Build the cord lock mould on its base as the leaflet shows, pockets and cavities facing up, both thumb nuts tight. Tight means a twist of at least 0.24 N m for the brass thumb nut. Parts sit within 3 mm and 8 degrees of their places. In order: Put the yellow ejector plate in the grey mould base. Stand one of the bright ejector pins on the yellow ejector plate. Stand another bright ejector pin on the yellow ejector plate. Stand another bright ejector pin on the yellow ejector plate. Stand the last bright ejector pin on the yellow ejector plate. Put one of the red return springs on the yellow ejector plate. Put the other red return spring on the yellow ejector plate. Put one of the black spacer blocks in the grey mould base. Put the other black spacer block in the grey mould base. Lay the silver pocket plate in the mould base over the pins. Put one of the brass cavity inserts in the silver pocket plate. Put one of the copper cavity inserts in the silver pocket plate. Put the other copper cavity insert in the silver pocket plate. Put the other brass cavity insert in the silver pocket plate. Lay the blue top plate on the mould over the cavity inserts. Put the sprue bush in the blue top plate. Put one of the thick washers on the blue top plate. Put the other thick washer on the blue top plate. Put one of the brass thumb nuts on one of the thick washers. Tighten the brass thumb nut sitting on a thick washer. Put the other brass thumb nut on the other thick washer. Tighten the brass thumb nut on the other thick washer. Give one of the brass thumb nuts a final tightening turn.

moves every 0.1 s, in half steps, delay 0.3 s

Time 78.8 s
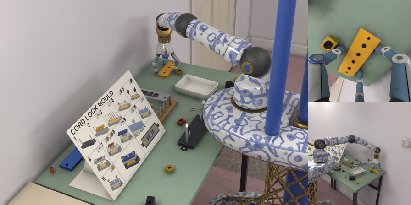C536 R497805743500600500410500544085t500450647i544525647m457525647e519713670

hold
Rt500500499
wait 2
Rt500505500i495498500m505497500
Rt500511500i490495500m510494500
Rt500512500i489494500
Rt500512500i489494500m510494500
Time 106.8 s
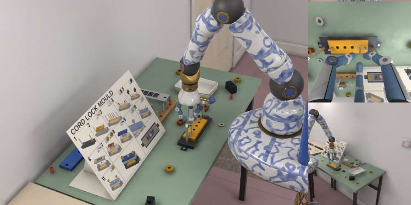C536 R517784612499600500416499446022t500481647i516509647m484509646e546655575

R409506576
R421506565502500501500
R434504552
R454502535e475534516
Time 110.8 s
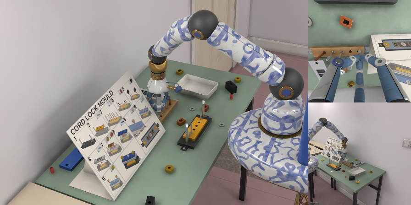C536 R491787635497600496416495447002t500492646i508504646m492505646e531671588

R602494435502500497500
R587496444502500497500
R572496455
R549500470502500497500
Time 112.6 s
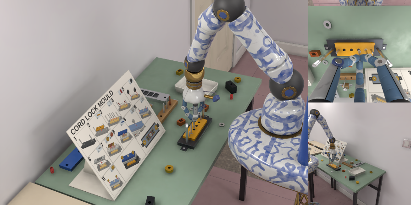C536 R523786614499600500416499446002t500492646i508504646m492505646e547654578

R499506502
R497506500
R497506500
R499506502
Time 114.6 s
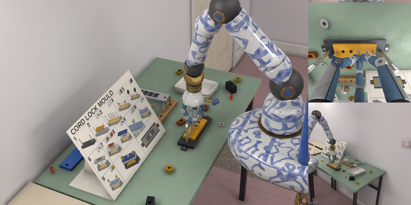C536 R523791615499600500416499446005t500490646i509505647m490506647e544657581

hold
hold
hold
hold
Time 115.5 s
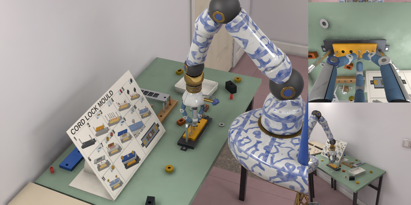C536 R523790615500600500416499446017t500483646i515508647m486508646e544656580

R461462546
R441472571
R430482585e459538523
R425486589
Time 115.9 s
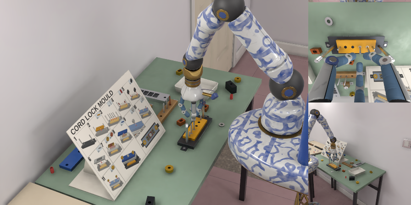C536 R521784617499600500416499446021t500481646i516509647m484509646e547654578

R426490587
R430498582502500501500
R445512566
R460522547
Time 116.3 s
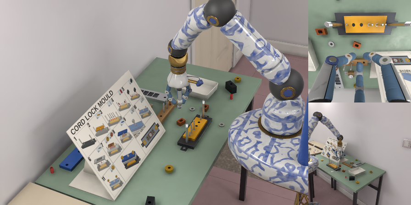C536 R505779636500600499416500446022t500481646i516509647m484509647e537664586

R477524525
R490522510
R498512503
hold
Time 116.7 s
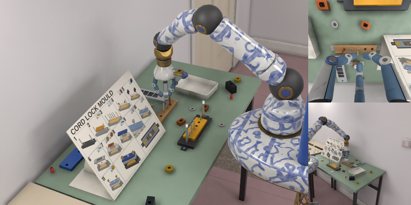C536 R495781648500600500416500446022t500481646i516509647m484509647e532672592

hold
hold
hold
R500508500
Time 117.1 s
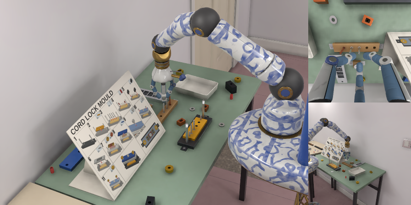C536 R494784650500600500416500446022t500481646i516509647m484509647e531674594

R500516500
R502524501
R502528501e488516503
R502530501
R500526500
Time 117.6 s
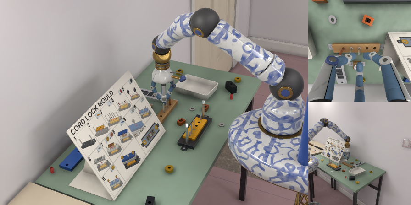C536 R494786650500600500416500446022t500481646i516509647m484509647e530675594

R500518500
R501510498
R500504500
R500500500
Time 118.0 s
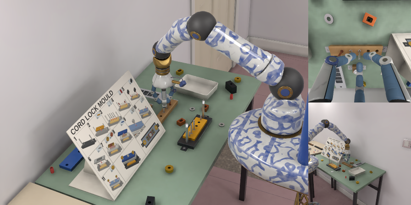C536 R494792650500600500416500446022t500481646i516509647m484509647e528679595

hold
hold
hold
R499500502t500505500i495497500m504498500
R499500504
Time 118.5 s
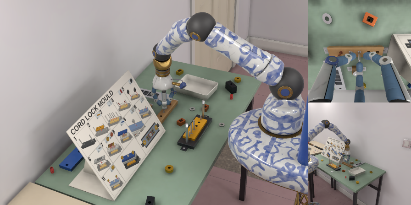C536 R494793650500600500416500446022t500481646i516509647m484509647e528679596

Rm504498500
R499498502t500505500i495497500m504497500
Ri495497500m504497500
Rt500504500i495497500m504497500
Rt500505500i495497500m505498500
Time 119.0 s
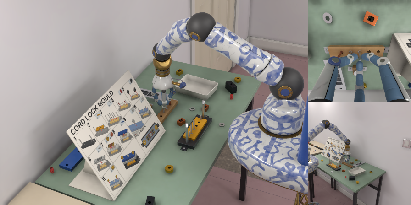C536 R494793651500600500416500446012t500486646i512507647m487507647e527679596

Ri495497499m505498500
R500498500t500502499i496498498m504498498
R500490500t500504497i492496495m507496495
R504478498
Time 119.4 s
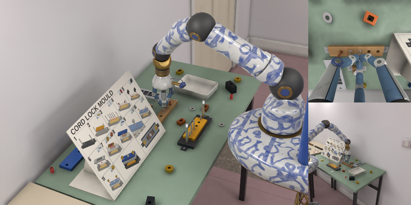C536 R494793650499600500416500446003t500491647i508504648m491505648e527679596

R519468482i493496495
R540464465
R563472443i494497496
R581484426m506497497e543438455
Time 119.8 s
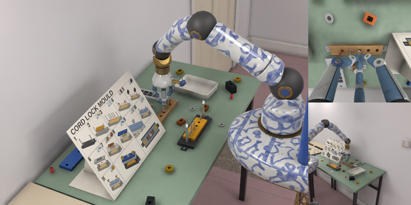C536 R495789649499600500416499446002t500491646i506504647m491505647e529676594

R590490418e546440455
R590494418
R580496428
R564498441
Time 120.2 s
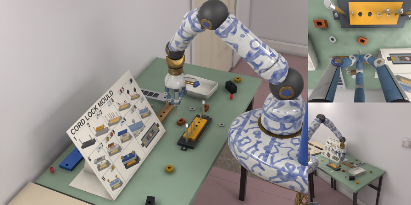C536 R509785637499600500416499446002t500491646i507504647m492505646e536665588

R544500461
R527504475
R513508490
R504510498
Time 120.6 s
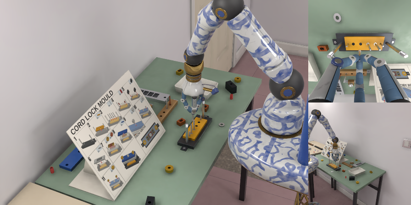C536 R524784622499600500416499446002t500491646i507504647m491505647e547655582

R500508500
hold
hold
R500500500
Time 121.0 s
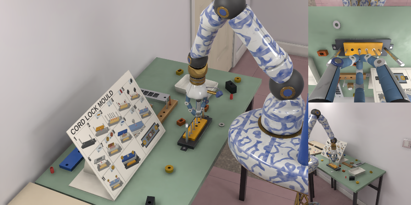C536 R527786620499600500416500446002t500491646i507504647m491505647e548654582

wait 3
R502502501
R503506500
R503506500
R500506500
R499506502
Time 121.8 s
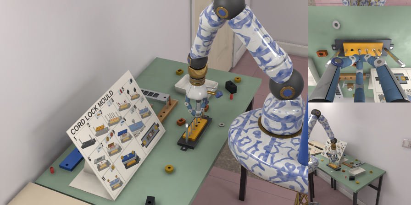C536 R527787620500600500416500446002t500491646i507504647m491505647e547654583

R499506502i495496497m506496497
R499504502
R497504500
R497506500
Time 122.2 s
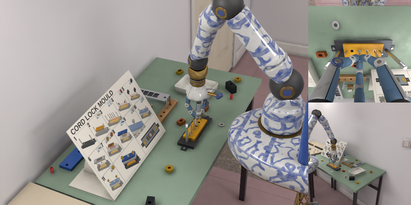C536 R527788620500600500416500446002t500491646i507504647m491505647e546655583

R499506502
R500506500
R500508500
hold
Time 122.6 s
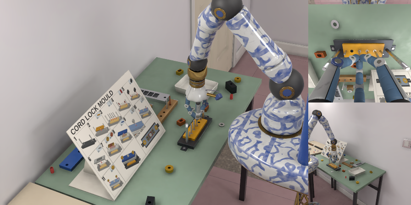C536 R526789621500600500416500446002t500491646i507503647m491504647e546656584

hold
hold
R504494498
R504486498
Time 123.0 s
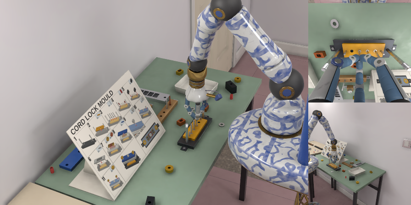C536 R526790621499600500416500446001t500491646i507503646m491504647e545656584

R501488498i495498497m506496496
hold
hold
hold
